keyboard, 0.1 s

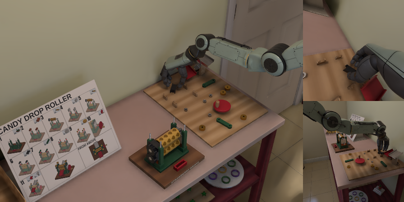R 101 1306 1623, 0 100 0, -96 0 27, 33, tips 19 30 149, 28 82 150, 5 82 150, -16 83 145. Base. Camera 1358, 0 66 75, 100 0 0

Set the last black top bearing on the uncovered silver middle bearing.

> f5
